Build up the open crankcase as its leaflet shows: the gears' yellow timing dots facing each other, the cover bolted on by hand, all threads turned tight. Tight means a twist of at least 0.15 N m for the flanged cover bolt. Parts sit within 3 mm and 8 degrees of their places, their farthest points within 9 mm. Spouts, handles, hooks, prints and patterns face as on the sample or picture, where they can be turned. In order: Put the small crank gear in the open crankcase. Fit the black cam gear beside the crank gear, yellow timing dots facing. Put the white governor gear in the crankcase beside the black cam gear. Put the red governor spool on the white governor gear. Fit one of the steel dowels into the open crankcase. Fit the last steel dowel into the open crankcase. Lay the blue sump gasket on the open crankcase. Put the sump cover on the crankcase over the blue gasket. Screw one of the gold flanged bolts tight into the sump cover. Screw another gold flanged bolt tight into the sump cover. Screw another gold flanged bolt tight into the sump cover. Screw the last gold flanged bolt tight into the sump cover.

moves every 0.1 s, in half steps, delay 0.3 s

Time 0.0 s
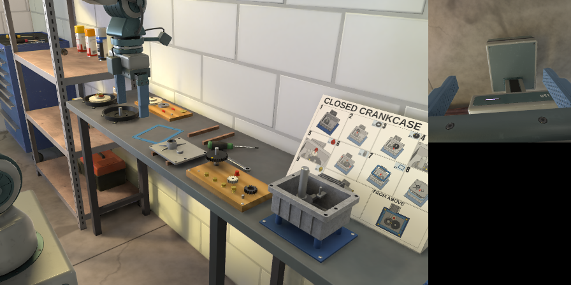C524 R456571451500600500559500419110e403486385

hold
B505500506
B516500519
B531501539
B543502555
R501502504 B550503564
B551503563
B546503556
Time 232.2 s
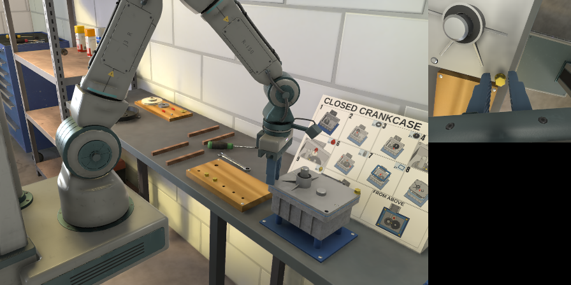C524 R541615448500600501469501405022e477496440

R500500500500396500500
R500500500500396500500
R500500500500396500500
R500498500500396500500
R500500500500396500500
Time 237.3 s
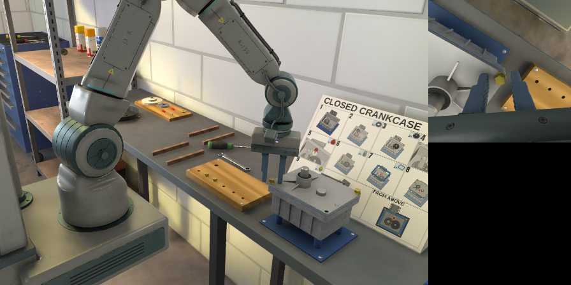C524 R540615448500600500403500523027e474498451

R500476500
R500470500
R500472500
R499484498
R500494500
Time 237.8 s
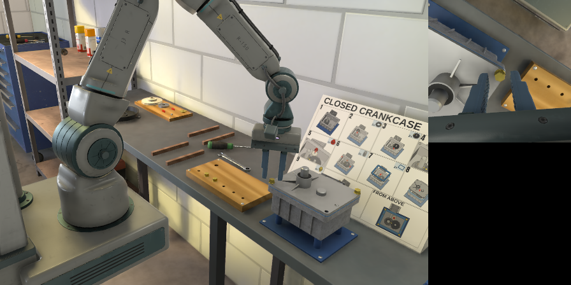C524 R541611448500600500403500524027e472496450

hold
hold
R495500504500490500500
R492498509500478500500
R485500520500460500500
R479506528500444500500
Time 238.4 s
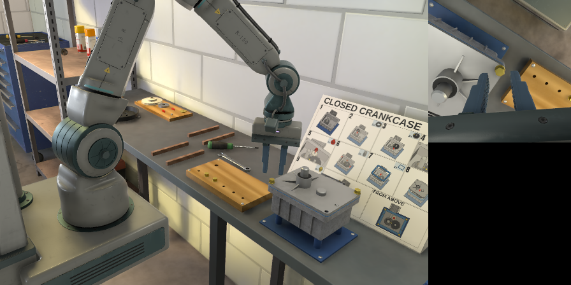C524 R540609448500600500403500523027e471496449

R474510535500432500500
R471512537500424500500
R469514538500422500500
R471514537500422500500
R472514539500422500500
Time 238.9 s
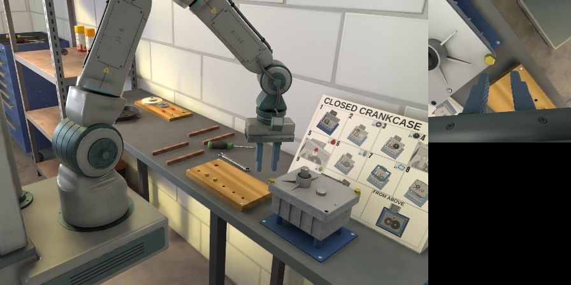C524 R535610455500600500403500477027e468494447

R472516539500420500500
R471516537500420500500
R471516537500422500500
R471518537500422500500
R474518537500422500500
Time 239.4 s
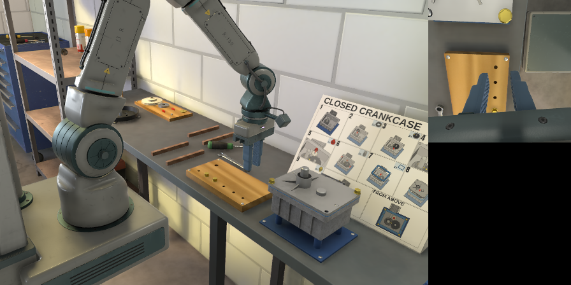C524 R528614465500600500443500418027e467494446

R473518536500422500500
R471518537500422500500
R471520537500420500500
R474520537500420500500
R474522535498422501500
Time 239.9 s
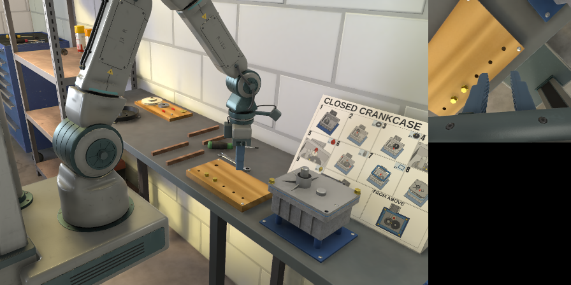C524 R520619475501600500512500401027e468494448

R473522536498422501500
R473522536501422502500
R474524535501422502500
R476526533500422500500
R476528533500422500500
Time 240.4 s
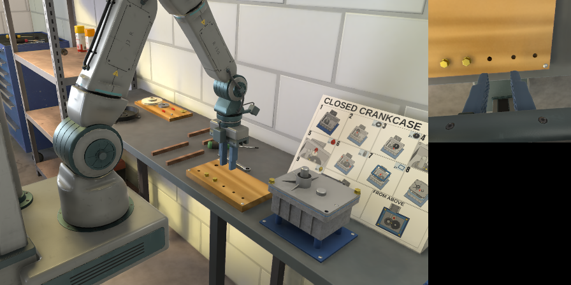C524 R513624484501600499575499434027e471496450

R477530529500426500500
R484528521500436500500
R490522513501452502500
R495516507501470502500
R498508501500486500500
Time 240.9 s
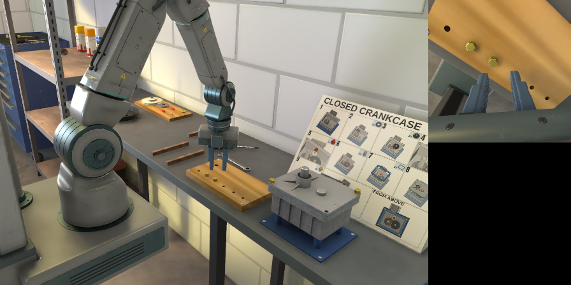C524 R506632493501600499600499498027e476500455

hold
hold
hold
R500508500
R500514500
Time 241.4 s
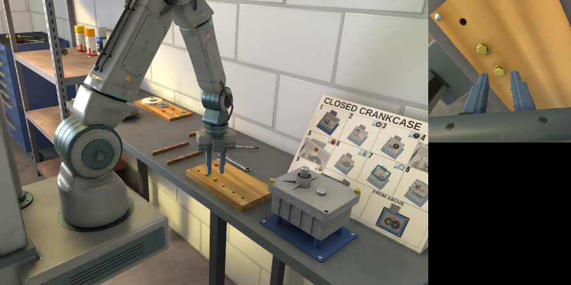C524 R505635494500600500598500517027e478501455

R499522498
R499524498501502502500
R500522500
R500516500
R500510500
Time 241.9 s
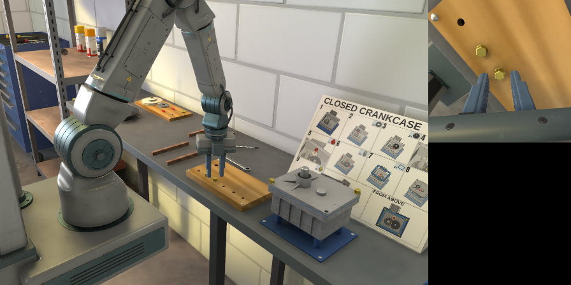C524 R505639494500600500599500517027e481503457

hold
hold
R500498500502500499481
hold
hold
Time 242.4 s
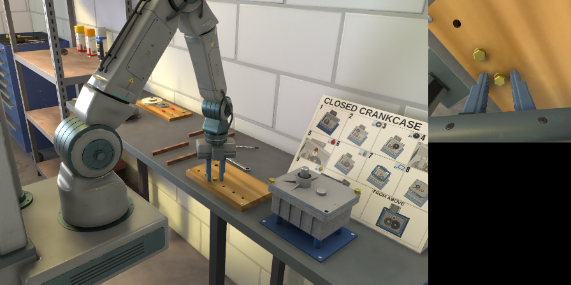C524 R505641494500600500599500516027e482505459

hold
R500500500498500501496
hold
hold
R500488500
R502472499502498499500
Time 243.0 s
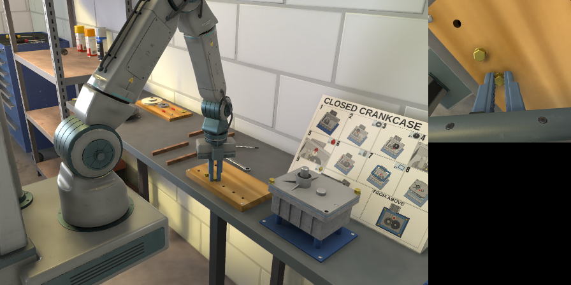C524 R505641494500600500599500516012e482505459

R503450495502494499500
R507432486500488500500
R524422470497478500500
R539422450498472501500
R550432435500470500500
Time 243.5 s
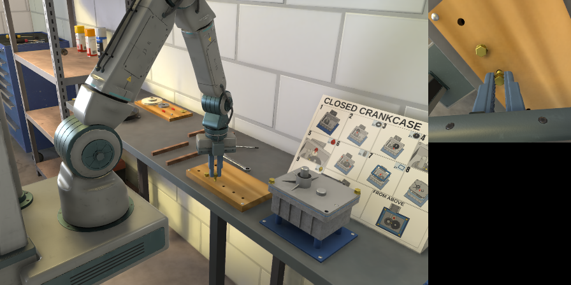C524 R506633493500600501598500519012e477499452

R555444428500468500500
R560454425500468500500
R563458422500470500500
R563464419500470500500
R563468419499468498500
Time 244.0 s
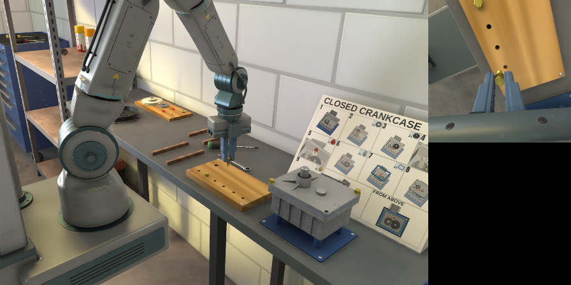C524 R517615478500600500590500544012e472493435

R564474418499468498500
R566476417500468500500
R566480417500468500500
R566482417500468500500
R566486417499470498500
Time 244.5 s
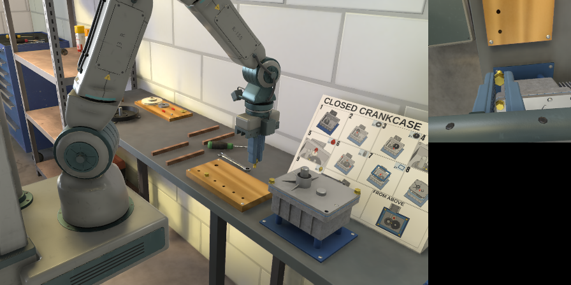C524 R534607457500600501574499568012e473493426

R566488414499470498500
R566492414500468500500
R566496417500468500500
R561504423499472498500
R553510433499476498500
